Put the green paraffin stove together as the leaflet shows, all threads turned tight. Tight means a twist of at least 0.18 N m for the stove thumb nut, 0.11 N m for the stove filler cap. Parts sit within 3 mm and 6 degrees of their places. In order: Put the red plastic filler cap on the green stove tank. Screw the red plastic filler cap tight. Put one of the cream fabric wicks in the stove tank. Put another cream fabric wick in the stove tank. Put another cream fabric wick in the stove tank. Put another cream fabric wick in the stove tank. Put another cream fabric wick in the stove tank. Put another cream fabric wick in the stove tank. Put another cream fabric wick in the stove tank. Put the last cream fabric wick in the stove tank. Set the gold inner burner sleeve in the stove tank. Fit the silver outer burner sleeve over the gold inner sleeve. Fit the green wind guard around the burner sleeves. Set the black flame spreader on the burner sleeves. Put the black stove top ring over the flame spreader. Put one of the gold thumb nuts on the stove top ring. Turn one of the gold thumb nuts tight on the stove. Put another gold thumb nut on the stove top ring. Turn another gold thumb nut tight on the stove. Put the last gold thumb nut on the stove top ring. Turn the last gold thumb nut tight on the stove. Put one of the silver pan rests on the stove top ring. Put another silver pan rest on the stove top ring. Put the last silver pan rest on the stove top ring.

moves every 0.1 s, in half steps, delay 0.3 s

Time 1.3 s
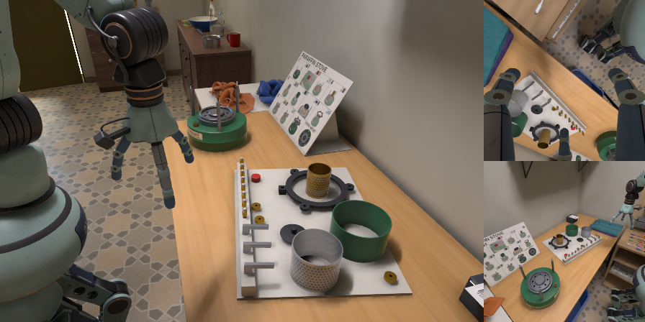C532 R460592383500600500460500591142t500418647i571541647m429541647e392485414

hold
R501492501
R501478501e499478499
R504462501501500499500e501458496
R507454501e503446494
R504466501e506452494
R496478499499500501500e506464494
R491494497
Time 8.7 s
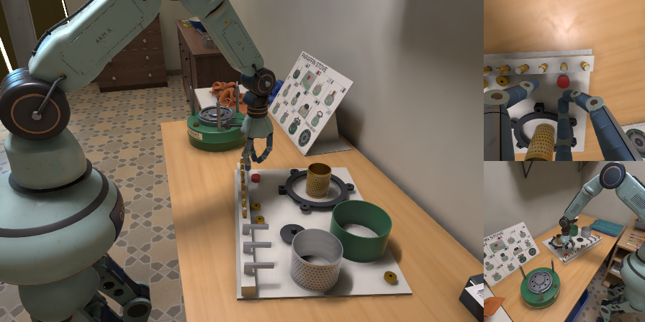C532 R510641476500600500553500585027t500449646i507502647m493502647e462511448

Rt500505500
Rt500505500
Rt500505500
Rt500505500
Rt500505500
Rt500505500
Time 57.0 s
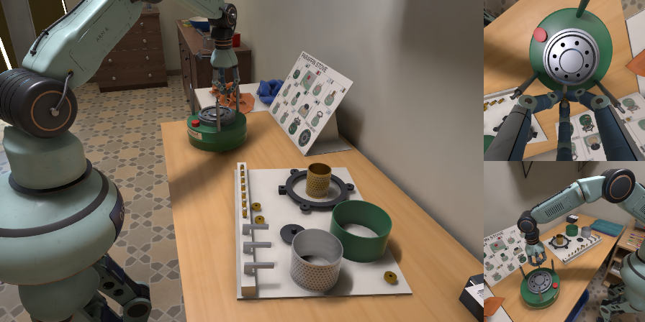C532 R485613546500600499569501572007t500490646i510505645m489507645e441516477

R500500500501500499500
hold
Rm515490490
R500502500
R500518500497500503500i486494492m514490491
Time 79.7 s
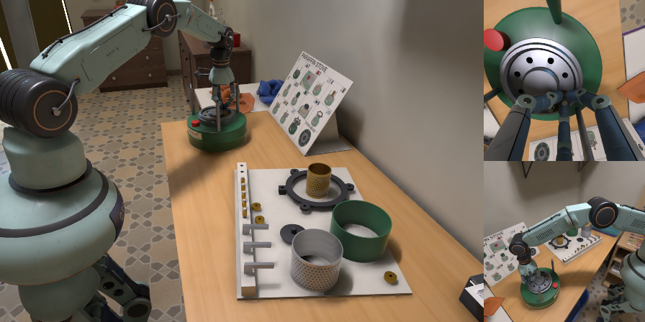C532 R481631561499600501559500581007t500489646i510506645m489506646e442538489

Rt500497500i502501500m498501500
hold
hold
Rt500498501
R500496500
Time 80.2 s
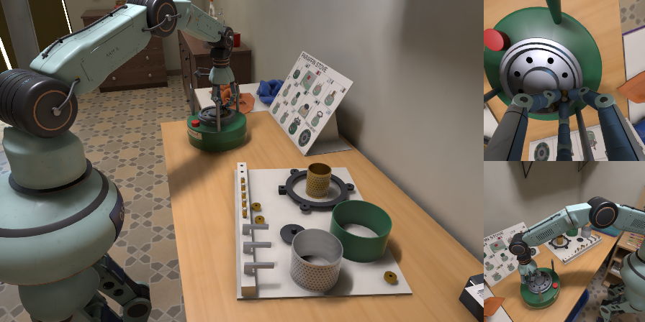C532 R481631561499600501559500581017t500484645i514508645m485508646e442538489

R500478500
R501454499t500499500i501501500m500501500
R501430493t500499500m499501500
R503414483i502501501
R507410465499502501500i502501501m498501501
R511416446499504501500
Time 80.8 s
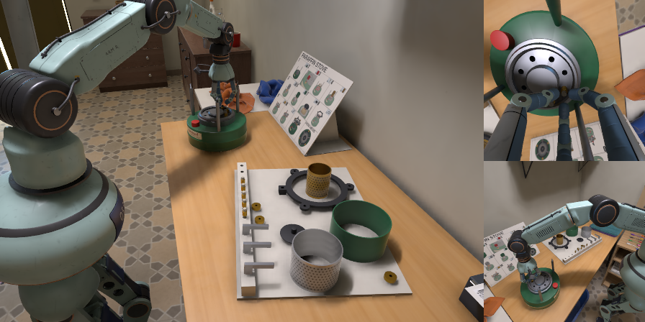C532 R481626561499600501559500581018t500482646i514508645m485508646e441535488

R515436425500506500500t500499501
R518462408500508500500
R522484398499508499500t500499500
R522502395497508500500
R522514398499508501500
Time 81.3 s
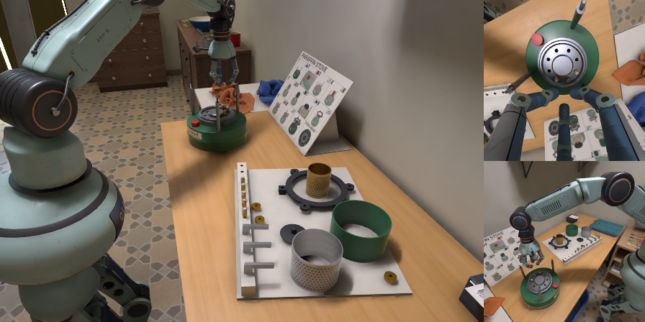C532 R484603546499600501562499579022t500481647i516509646m483509647e440511474

R522518398499508501500
R522520395499508499500
R520520397499508499500
R522520398497506500500
R522520398497506500500
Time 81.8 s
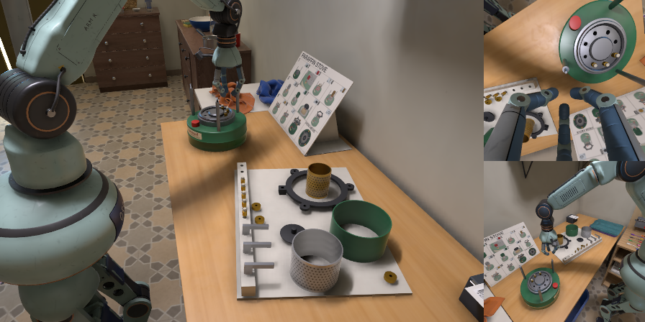C532 R488604521499600501567500574023t500480646i516509646m483509647e441500460

R522520398499508499500
R522520395499508499500
R522518398499508501500
R520522399499508501500
R522532401499508499500
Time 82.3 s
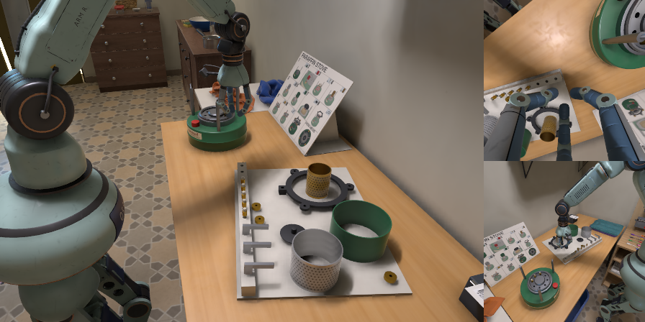C532 R494610489500600501572499569023t500480646i517509646m483509647e442492445

R518544411499506499500
R514562432497504500500
R508572458
R505564480499502499500
R503546494
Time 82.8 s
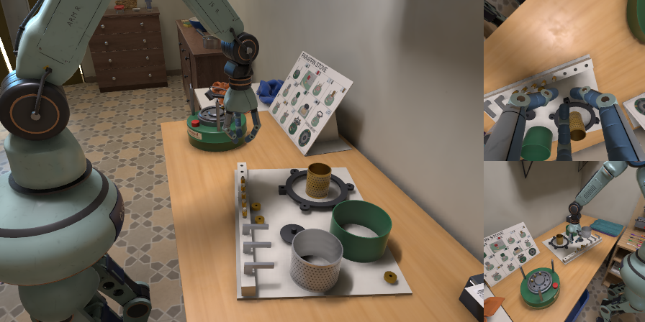C532 R499620463500600501577500564023t500480646i517509646m483509647e449493436

R500524500
R500508500
hold
hold
R499516499
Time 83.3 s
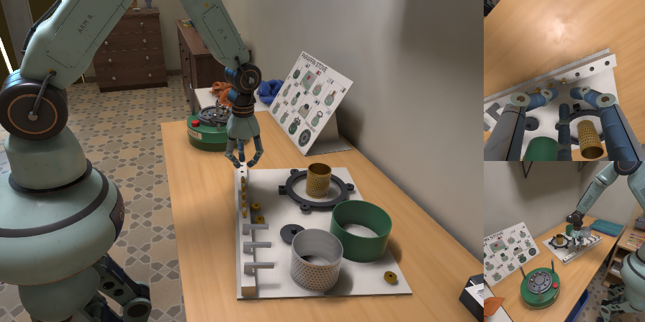C532 R500632459500600500578500563023t500480646i517509646m483509647e455498438

R497534497
R499548499
R500552500
R500548500
R500534500
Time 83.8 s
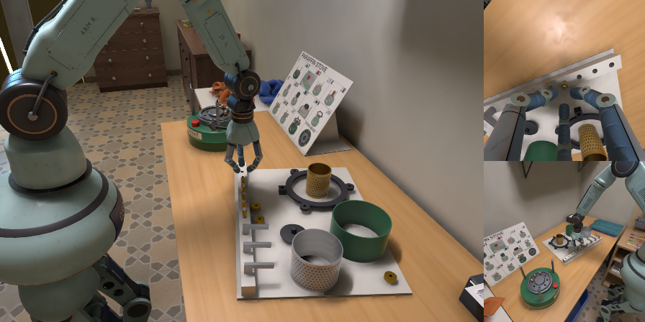C532 R500639458500600500578500563023t500480646i517509646m483509647e458502439

R500518500
hold
hold
hold
Rt500504500i496498500m505498500
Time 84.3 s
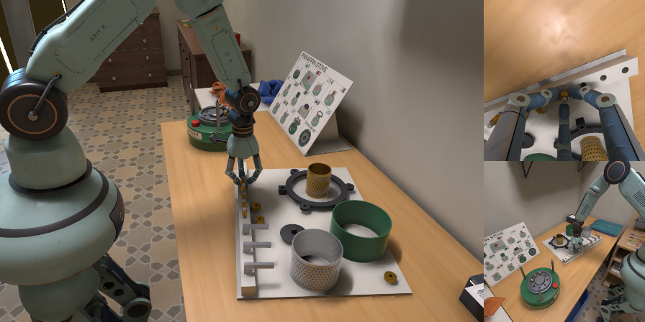C532 R500646458500600500578500563023t500480646i517509646m483509647e462507441

hold
Rt500504500i496498500m505497500
Rt500504500i496498500m504497500
Rt500504500i496498500m503498500
Rt500502499i497498498m504498498
Rt500512494i484491490m517491489
Rt500520487i474485480m527485479
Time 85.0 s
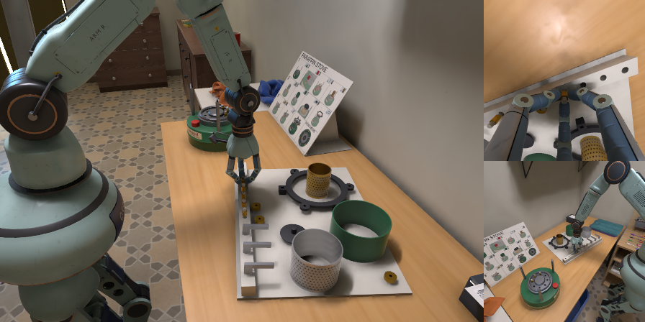C532 R500646458500600500578500563012t500486646i512507647m489506647e462507441

Rt500522487i473485479m527484478
Rt500521487i473485479m527484478
Rt500522486i472484477m528484476
Rm529484476
hold
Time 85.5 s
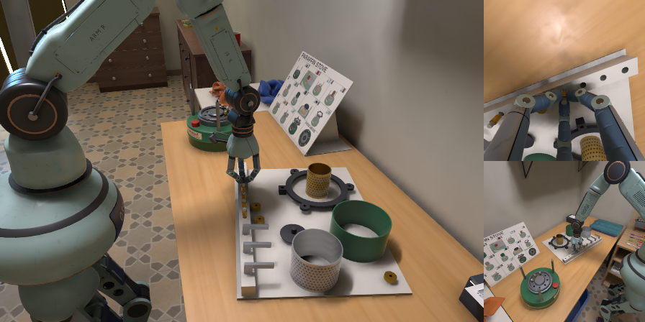C532 R500646458500600500578500563006t500488645i510506645m491505646e462507441

hold
R500490500t500522485i472483476
R500470500
R500448500m529483475
R497432500t500523485i470482474m530482474
R496418510500498500500t500524484i469482473m531482472
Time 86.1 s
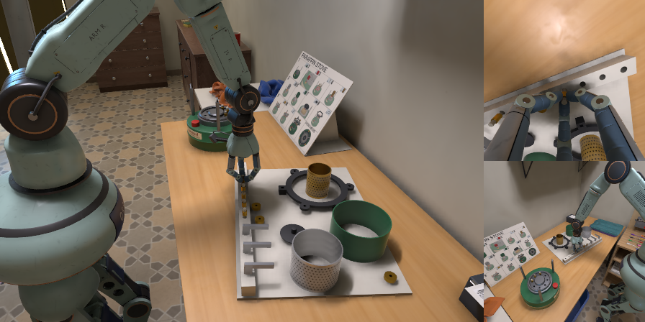C532 R500643458500600500578500563006t500489645i510506645m491505645e460505440

R493406521500494500500i469481472
R488410541499488501500
R482422564499480501500
R478438582501476501500
R475450591501474501500
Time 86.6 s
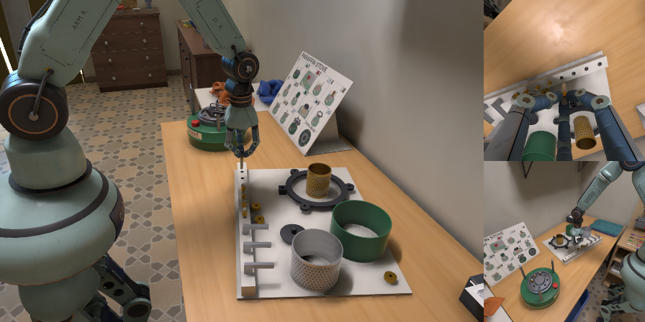C532 R498621463501600500574500567006t500489645i510506645m491505645e447492437

R474460595500472500500
R472462596500472500500
R472462596501472501500
R472460596501472501500
R474460595500472500500
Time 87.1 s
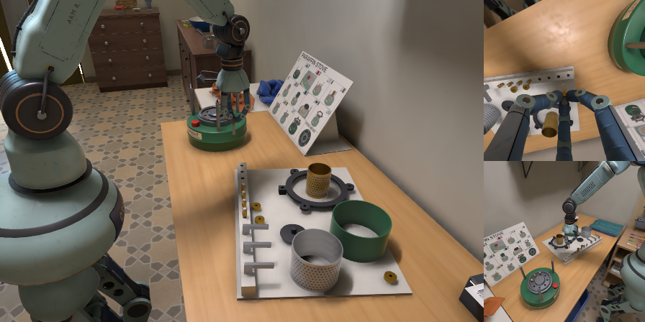C532 R492607488501600499556500583006t500489645i510506645m491505645e439490444

R474460598500472500500
R474462598501472501500
R472462596501472501500
R472462596501472501500
R474464595500472500500
